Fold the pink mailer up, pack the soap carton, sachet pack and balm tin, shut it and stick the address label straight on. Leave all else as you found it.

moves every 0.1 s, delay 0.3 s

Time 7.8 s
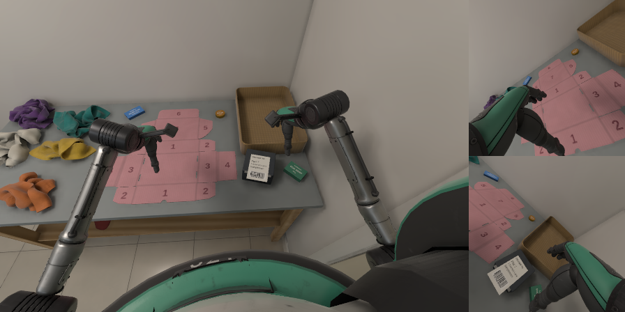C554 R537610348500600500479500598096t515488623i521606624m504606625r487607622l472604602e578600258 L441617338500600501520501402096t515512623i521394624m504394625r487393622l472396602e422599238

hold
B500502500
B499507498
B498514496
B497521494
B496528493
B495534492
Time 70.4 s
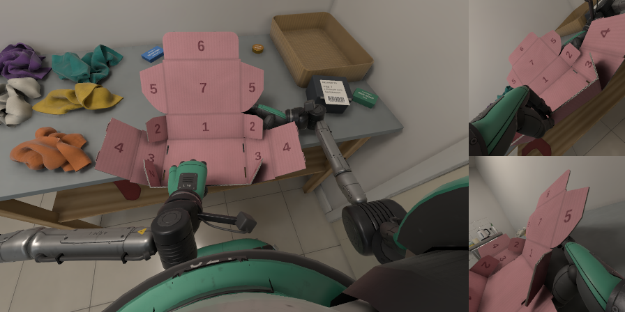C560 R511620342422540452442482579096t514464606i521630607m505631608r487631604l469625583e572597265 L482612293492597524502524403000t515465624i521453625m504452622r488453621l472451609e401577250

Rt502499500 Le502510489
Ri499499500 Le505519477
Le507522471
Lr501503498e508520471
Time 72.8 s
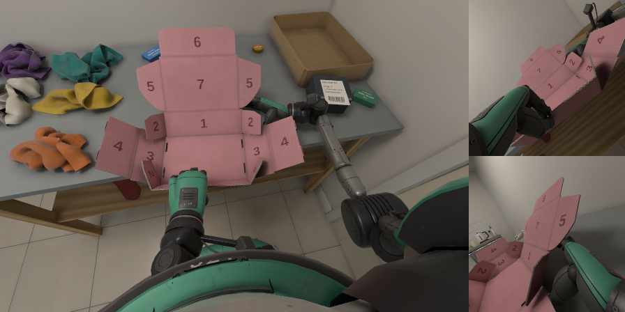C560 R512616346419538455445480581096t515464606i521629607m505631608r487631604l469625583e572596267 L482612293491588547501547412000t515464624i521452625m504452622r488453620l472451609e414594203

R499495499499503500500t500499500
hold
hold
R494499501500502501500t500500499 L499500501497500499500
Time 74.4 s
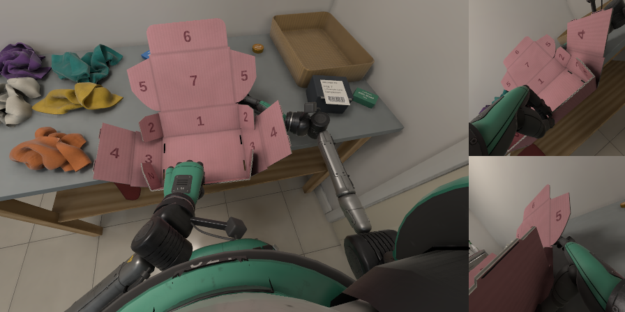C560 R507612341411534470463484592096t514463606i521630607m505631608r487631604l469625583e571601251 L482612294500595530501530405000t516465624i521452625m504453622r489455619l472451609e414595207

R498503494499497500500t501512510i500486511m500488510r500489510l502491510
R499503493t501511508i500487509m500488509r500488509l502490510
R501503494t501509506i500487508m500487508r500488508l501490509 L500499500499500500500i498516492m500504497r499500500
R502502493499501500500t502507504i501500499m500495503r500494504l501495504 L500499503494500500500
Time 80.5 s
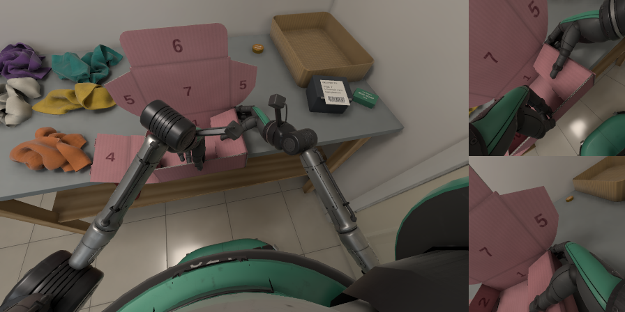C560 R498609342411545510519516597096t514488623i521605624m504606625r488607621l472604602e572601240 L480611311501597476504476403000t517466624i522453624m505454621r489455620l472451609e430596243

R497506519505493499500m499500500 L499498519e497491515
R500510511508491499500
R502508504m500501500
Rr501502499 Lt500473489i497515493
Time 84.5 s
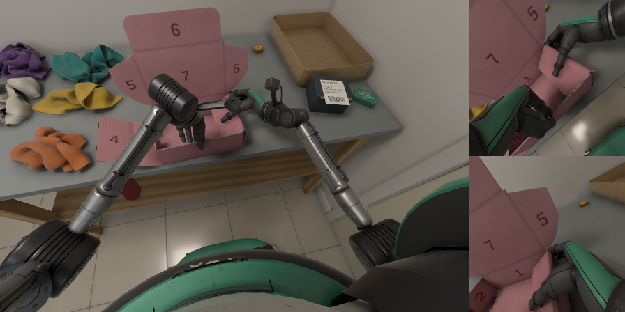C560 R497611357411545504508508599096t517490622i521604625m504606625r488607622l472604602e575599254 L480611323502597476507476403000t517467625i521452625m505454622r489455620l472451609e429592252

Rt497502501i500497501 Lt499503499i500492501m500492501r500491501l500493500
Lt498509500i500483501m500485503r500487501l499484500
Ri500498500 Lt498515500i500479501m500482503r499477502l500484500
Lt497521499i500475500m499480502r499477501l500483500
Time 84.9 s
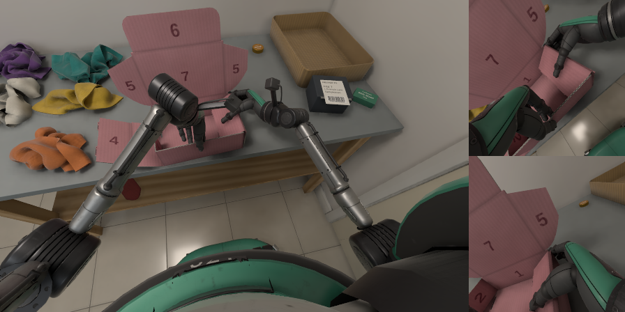C560 R497611357411545504508507599096t517490622i521604625m504606625r488607622l472604602e575599254 L480611323502597476507476403005t517471625i522451625m505450622r489451620l472447609e429592252

Lt498521498i499481500m499481501l501482500
Ri500499500 L499493500t498502499i499500499m499500500r500501500l501498500
Ri500501499 L499472501t500495500i499502499m500500499r500501500l501498499e494489515
L493459504501498500500t501496501i500497499m500497500r500495500l500496499e490483522
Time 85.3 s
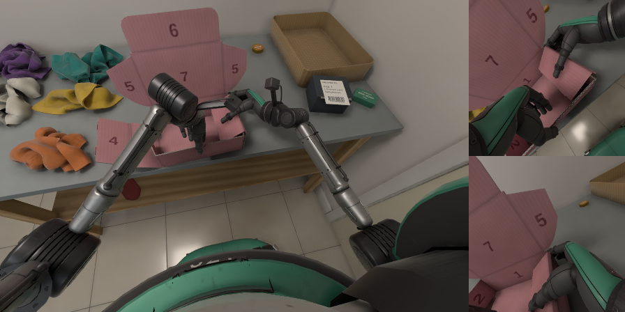C560 R497611356411545503508508599096t517489622i521603625m504606625r488607622l472604602e575599254 L480611323502597476507476403047t515489624i522426627m504428625r488427622l472428610e429592252

Ri500502499 L476469512505495501500t501505501i500487500m500487500r500487500l500487500e484487511
L460486519508492502500t501512500i500484499m500483500r500483500l500485499e479493497
Ri500503499 L451496518508492504500t500515500i500483500m500483500r500482500l500486497e475495491
Ri500503499 L450499511506494507500t500510500m500488500l500491497
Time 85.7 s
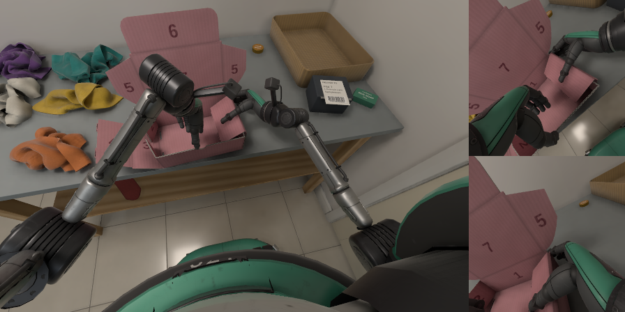C560 R497611356411545503508508599096t517489623i521603625m504606625r488607622l472604602e575599254 L477599325503598478509478403052t515490624i521423626m504423625r488423622l472420609e425587258

Ri501503499 L450501500502497511500t500504500i500494500r500494499
Ri501503499 L452503491499500514500t500498500l500498499
Ri500502499 L457509488497502515500t500498500
L466517490497502512500
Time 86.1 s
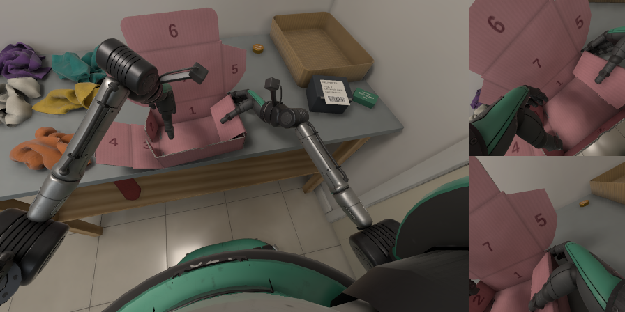C560 R497611356411545503508508599096t517489623i521604625m504606625r488607622l472604602e575599254 L456597331496599488520489403086t515505625i521404626m504404626r488403622l472404607e414585253

L482527495
Ri500501500 L498532500500500501500
Ri500502499 L512526504501499494500
L521516506502498489500
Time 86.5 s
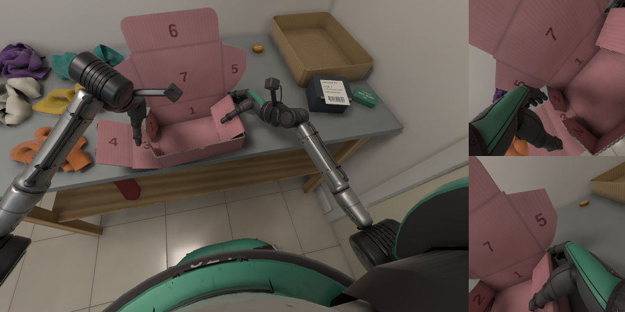C560 R497611356411545503507508599096t517490623i521604625m504606625r488607622l472604602e575599254 L439602327478596485521490403084t515503625i521404626m504403625r488403621l472404607e406583246

Ri500501500 L527507507503498486500
L530502508504499485500
L530500509503499485500e512506501
Rt496502500 L526500508503498487500t501500500e510505502
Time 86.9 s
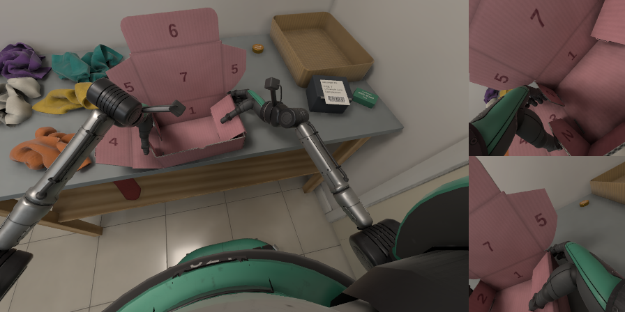C560 R497611356411545503507508599096t517490623i521606624m504606625r488607622l472604602e575599254 L445612329489598487521489403085t514503625i521403626m504403625r488403621l472404607e410587244

R500503500500500500500 L515499505t502500500
Rt499501500i500498501 L505495501
R500502500t498501500 L500480500500500502500t503501500
Rt497502500 L499467500499501504500
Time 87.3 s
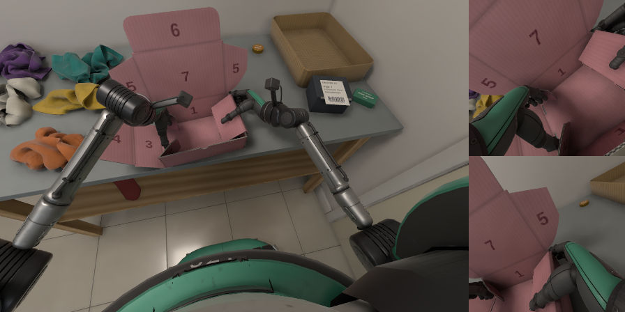C560 R497611356411545503507508599096t516491623i521607624m504606625r488607622l472604602e575599254 L457612332509599491521490403084t513503625i521404626m504403626r488403621l472404607e414590244

Rt496502500i500497501 L498462500499501504500
Rt498502500i500497501 L499466500499500504500
Rt497502500 L499481500t499500500
Rt498502500
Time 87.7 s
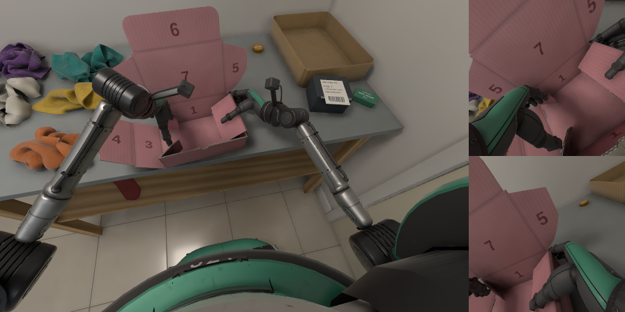C560 R497611356411545503508508599096t516491623i521607624m504606625r488607622l472604602e575599254 L457603332505599491521490403084t516503625i521404626m504403625r488403621l472404607e414587250

hold
hold
Rt497503501
R500502500501499500500 L496500498500500502500t500505500i500495500m500495500r500495500l500495497
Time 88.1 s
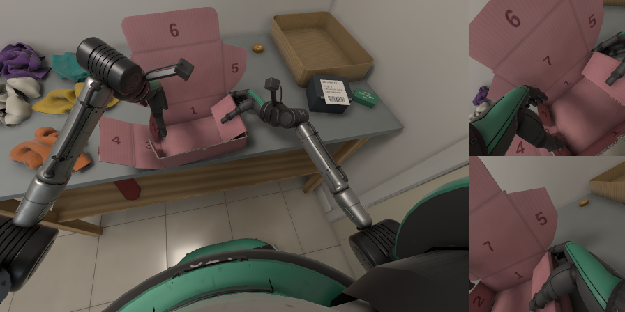C560 R497611356411545503508508599096t516490622i521605624m504606625r488607622l472604602e575599254 L457596332503600490521490403084t515503625i521404626m504403625r488403621l472404607e415585253

R499503500502497500500 L485501493502498508500t500509499i500491499m500490500r500493500l500493496
R499503499502494500500t497503500 L474503489505495513500t500508498i500492498
R498504499502493500500 L469504487506494514500r500494500l499494497
R498504499503494500500 L471507488505495514500l499494497
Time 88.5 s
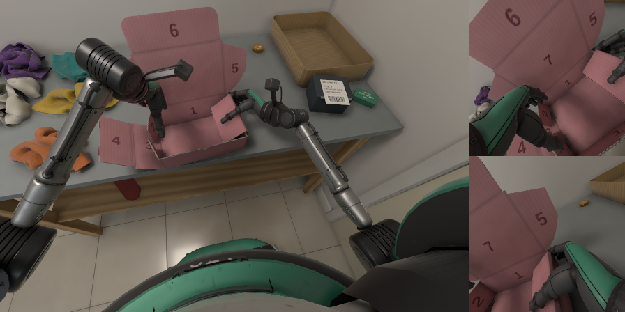C560 R497611356411545503506507600096t517490623i521605624m504606625r488607622l472604602e575599255 L454596331497600492523492403094t515508624i521398625m504398626r488399621l473402606e413585252

R499505499503494501500 L477515491504495512500r500498500
R499505500503494501500t495502500 L485524494502497508500
L493531497501499504500
Ri501500500 L500531500501500500500e498503489
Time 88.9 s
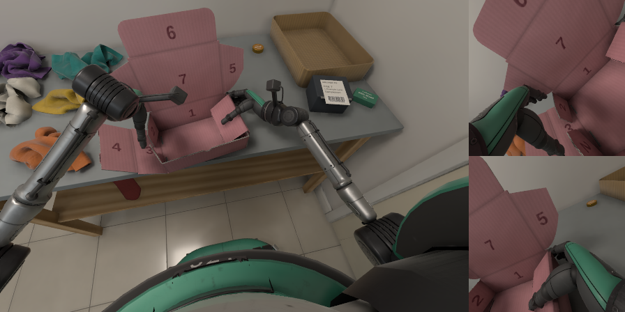C560 R496612356410544496498504600096t518490622i521605624m504606625r488607622l472604602e578597258 L441600326478598499531506405096t515512623i521398625m504394626r487393621l472396602e406584244

L510523504502500495500
L518513508503500491500
L523506510503501489500
L526502511503501490500
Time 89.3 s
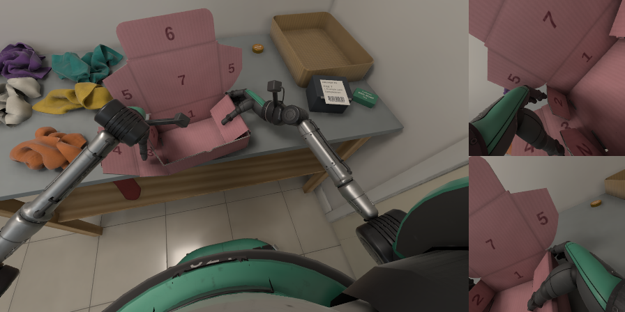C560 R496612356410544495496502600096t519489622i521605624m504606625r488607622l472604602e579597259 L441612326478598501532508406096t515512623i521398625m504394626r487393621l472395602e405586239

L529500511503501491500i503495498
Ri502498501 L531500512503502492500i504492498
L529500513503502492500i504491497
Ri503497501 L524500511502501493500i501495498m502497499
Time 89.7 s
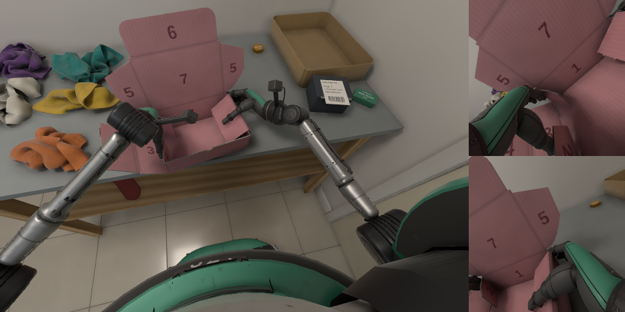C560 R496612356410544496496502600096t519490623i520608623m504606625r488607622l472604602e579597259 L452613330492600505533507406096t515512623i519400626m503395626r487393621l472395602e411589241

Ri503496502 L513499507i501498500
L505499502t502501500m502496499
Ri502495502 L503499496i500498499m502495498
Ri502494502 L503499493m502495499
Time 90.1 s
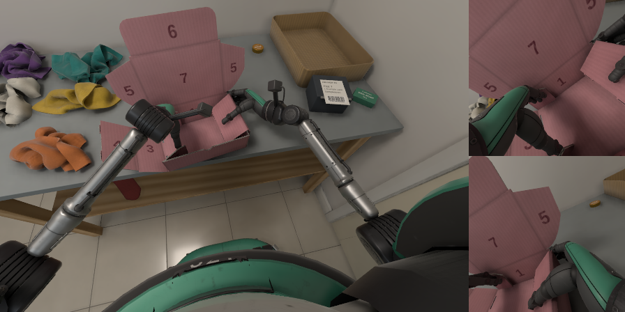C560 R496612356410544495496503600096t519491623i521608623m504606625r488607622l472604602e579597259 L461613334501600508533507406096t514512623i521395625m503397626r487393621l472395602e416591243

L502499495t502501499i499500500m501496499
Ri501494502 L501494499
L500477501t501501499e498494510
L501463499500501500500t501500500e498492515
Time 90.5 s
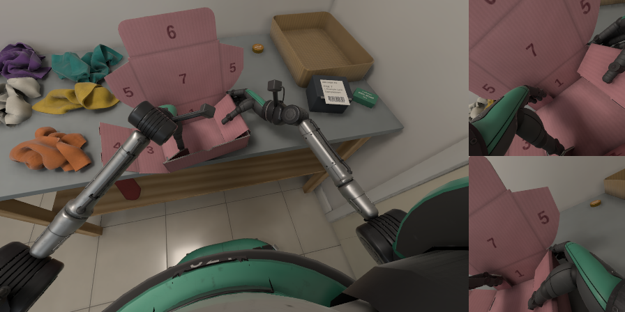C560 R496612356410544495496503600096t519491623i522606624m504606625r488607622l472604602e579597259 L463613332501600508533508406096t516511623i521394624m505393625r487393621l472395602e416592242

L507463493502502501500t501498500e501494512
Ri500496501 L517473485504503502500t500498501m499501500e504499506
L527487475506504503500t499500501m499502501
L534498468507505503500t498502501
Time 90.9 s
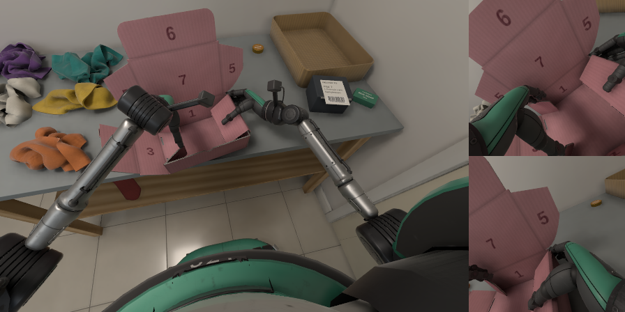C560 R496612356410544495495503600096t519490622i522605624m504606625r488607622l472604602e579597259 L464601331501600510531509405096t517511623i521394624m505391624r487393621l472395602e416590247

Ri500498501 L536502466508506504500t499502500
L537503467508506504500m500501500
Ri500497501 L538506469508505503500e511507494
R500504499 L540509472509505502500e513507496
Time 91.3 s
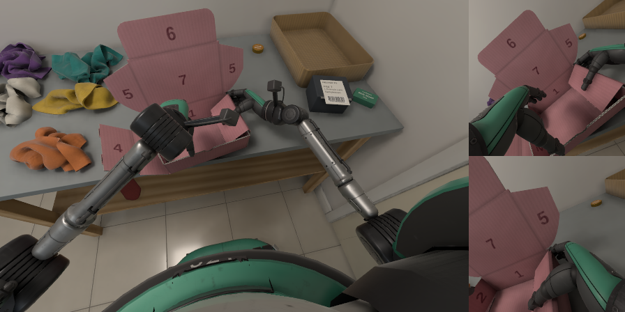C560 R496612356410544495495503600096t519491623i522605624m504606625r488607622l472604602e579597259 L477598319497598521524521405096t515511623i521394624m504393625r487393621l472395602e419592244

L542512476509505502500e516507497
Ri500497501 L541516480509505502500
L536521486508504501500
L528526492506503500500
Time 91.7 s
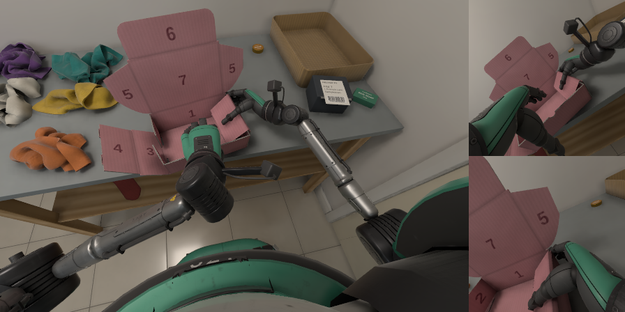C560 R496612356410544495495503600096t519490622i521605624m504606625r488607622l472604602e579597259 L494601307495594534515534407096t515512623i521394624m504394625r487393621l472395602e425596242

Ri500497500 L517530500
L507529504500501500500
Ri499496501 L502517503
Ri499495502 L500505501
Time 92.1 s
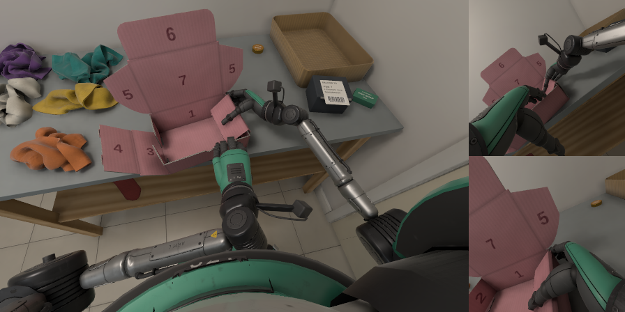C560 R496612356410544495495503600096t519491623i521605624m504606625r488607622l472604602e579597259 L506612303495590543511543410096t515512623i521394624m504394625r487393621l472395602e430598240

Ri499493502
Ri500491503
hold
Ri500492502
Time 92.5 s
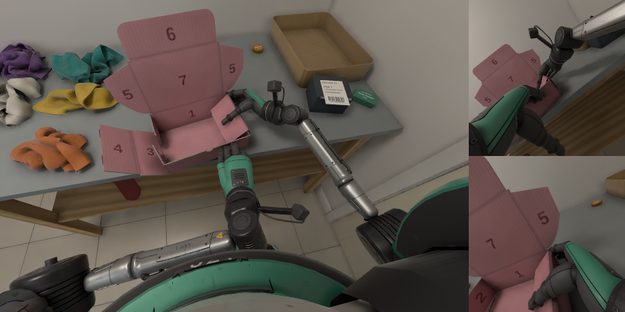C560 R496612356410544495495502600096t518491623i520603625m504606625r488607622l472604602e579597259 L507616304496590542511543410096t515512623i521394624m504394625r487393621l472395602e430598239

Ri500495501
R500504499500499500500 L500500501500499500500e500499504
R500500499496499498500 L502500502500496500500
R500497500492499496500i500498500 L505500504500492500500
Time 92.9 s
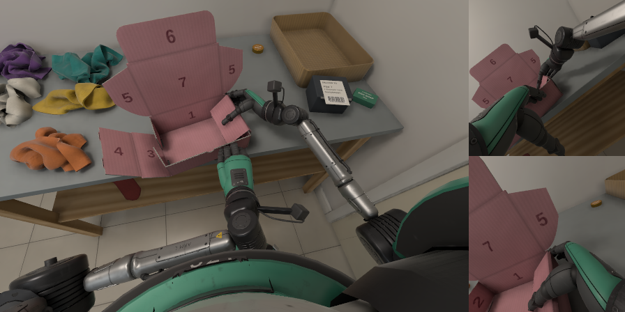C560 R496612356410544495495502600096t518489622i521600626m504606625r488607622l472604602e579597259 L507616304496591542511542410096t515512623i521394624m504394625r487393621l472395602e430598239

R501497499494499497500 L506499506500489500500
R502499498t499502500 L505499506500489500500
R503500497501500501500t497502500i500498501 L499500505500495500500r500499500
R503500497t499501500i500496501 L492500504500503500500
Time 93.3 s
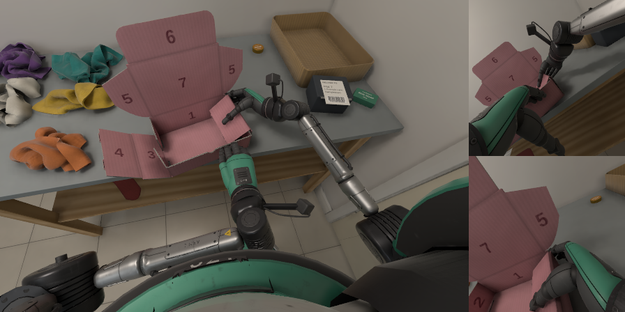C560 R496611355412547490495511599096t515491622i521600625m504606625r488607622l472604602e579596261 L508616306491591542520542412096t515512623i521394624m504394625r488394622l472395602e436599240

R502500497502500501500i500495501 L488500504500507500500
R502500497t497500500i500494501 L488500504500507500500
R503501497501500501500i500495501 L490501504500506500500r499497499
R503501496502500501500t497500500i500493502 L491501505499506500500r499496499
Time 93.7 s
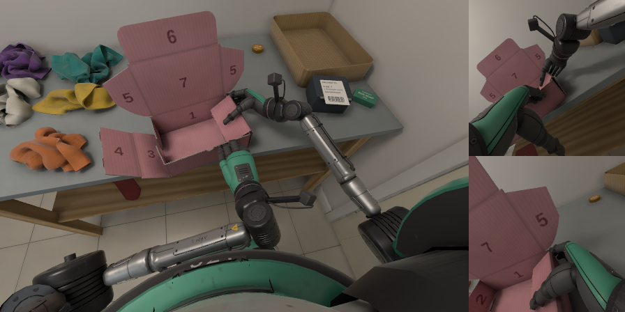C560 R497611354412546491495510599096t517492623i521600625m504606625r488607622l472604602e580596259 L506616307491590542520543412096t515512623i521394624m504394625r488395622l472395602e435599240

Rt497499499i501491502 L492501506499505500500m500498500r499494499
Rt495499499i501489503 L494501507m500496500
L496501506499502500500r499491498
Rt495498499 Lm500494499r499489497
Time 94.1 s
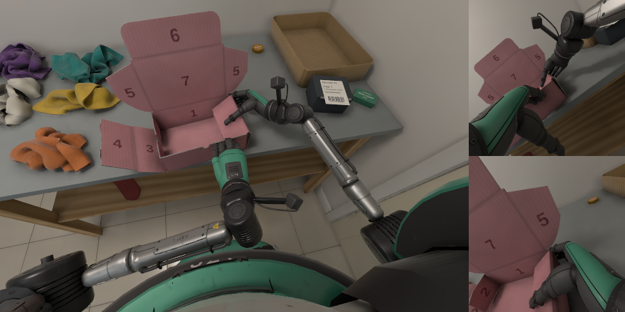C560 R498611354411545493496508600096t518493623i520604624m504606625r488607622l472604602e580597258 L503616308494590543513543411096t515512623i521394624m504397626r488398623l472395602e428597240

Rt495498499 Lm500493499r499488497
Lm500492499r499487496
Lm500491499r500486496
Rt495498499 L498501505m501491498r500485495
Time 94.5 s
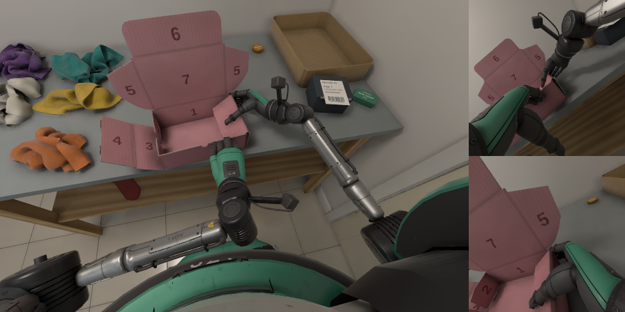C560 R498611354411545493496508600096t518492623i521605624m504606625r488607622l472604602e580597258 L502616309494590543512543411096t515512623i521394624m504397626r487399623l472395602e427597240

R499501496500501500500 L494501505499504499500m501491498r500485495
R499502496500504500500 L491501505499507499500m501491498r500485495
R498502495501506500500t494498499 L489501505500508500500m501491498r500485495e477491502
R498502495501506500500t494497499i501486504 L489500505500508500500r500485495
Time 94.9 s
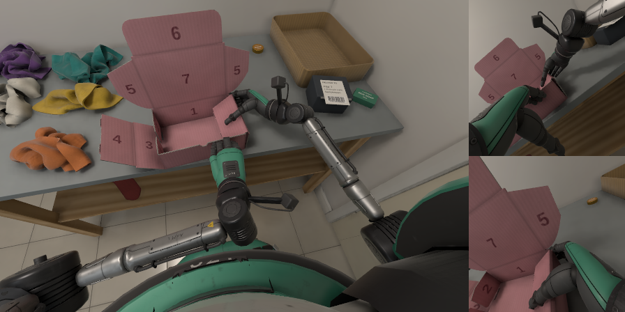C560 R499611355411545494498508600096t518492623i521605624m504606625r488607622l472604602e580597257 L502616309495590543511543410096t515512623i521394624m503395626r487397622l472395602e426597239

R498503496503503500500 L493500504r500484494
R498505497507500501500t495497498 L497499503499503500500r501484494
R497507497509499502500 L499499502m502492499
R497508497509499501500 L500499502
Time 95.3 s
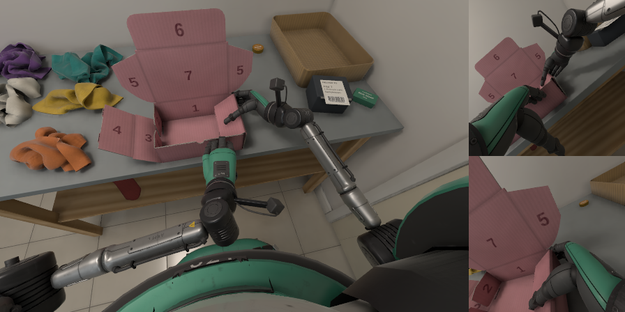C560 R499611355411545503507507600096t518490623i521606624m504606625r488607622l472604602e578598254 L498616309499590543503543410096t515512623i521394624m503394625r487395622l472395602e418594239

Lm502494499
Ri503487503 Lm501496499
R497506495503499501500
Ri503487503 Lm501497499
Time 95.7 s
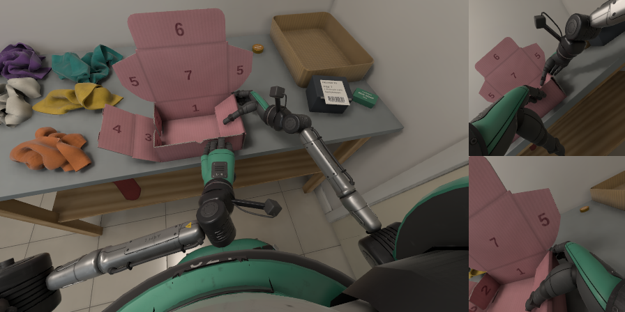C560 R499611356410543507507499600096t523488622i520604625m504606625r488607622l472604602e579598253 L498617308499590543503543410096t515512623i521394624m504391625r488392621l472395602e418594239

Lm501498499
Lm500499499
Ri503489503 L500498503t500498500i500506501m500503500r500495498l500502501
L501498500t500496501i500509501m499508500r500504500l500504502
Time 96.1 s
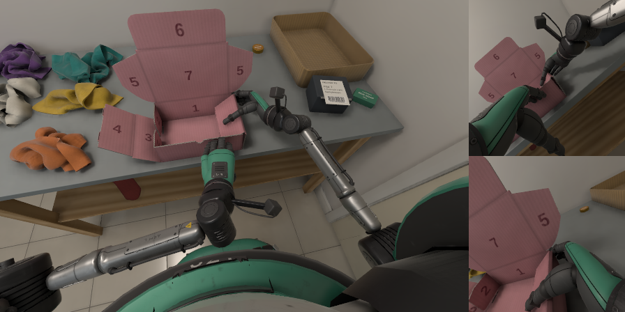C560 R499611356410543507507499600096t523488622i521603625m504606625r488607622l472604602e579598253 L498617308499591542503542410096t515512623i521394624m505390625r487392621l472395602e418594239

L501496497t500493501m499508501r500505500l500503502
L496482495497502500500t500493501m499507501r500505500
Rt490504501 L488465496494503500500t499496501m500501501r500505500
Rt490505501 L477459505489505500500t499493501i500504501m500503500r500504500l500504502e482486513
Ri500492502 L468463515485507501500t500485502i500508502m500504500e477480518
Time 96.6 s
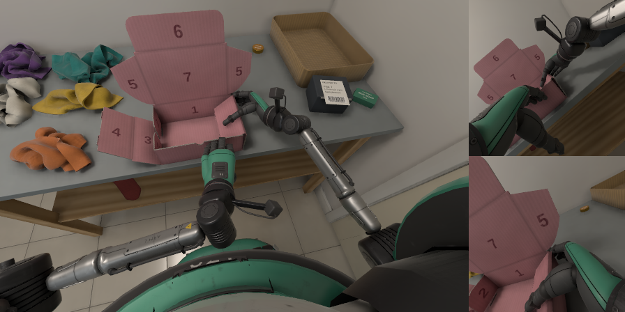C560 R499611355410543507507499600096t523485621i522600626m504606625r488607622l472604602e578599252 L498615307499591542502542409091t516507624i521403625m504398625r488398622l472399604e417594239

Rt490506501 L463467519484508501500t501477501i500512502m500507500e475477517
Ri499492501 L461470519485509501500t500505499i500497500m500502500
Ri499492501 L458474518489511501500
Rt490506502 L456479517493512501500
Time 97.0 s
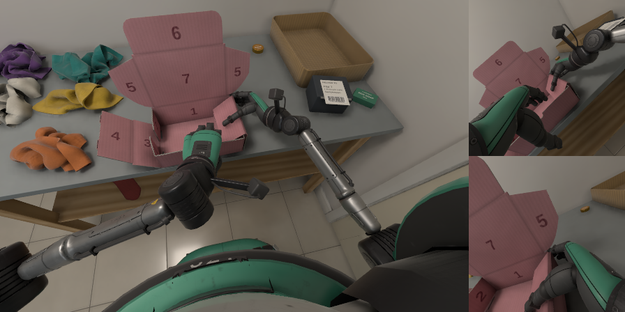C560 R498611355410543507507499600096t523485621i522600626m504606625r488607622l472604602e579599252 L487599310502597526494526404074t515495626i521409626m504402625r488403622l472402606e408586245

R500504499i499492502 L454484516496513501500t500506499
L453486517497513500500
R500505499i500491502 L452487516498512498500
Ri500491502 L451489514499510496500
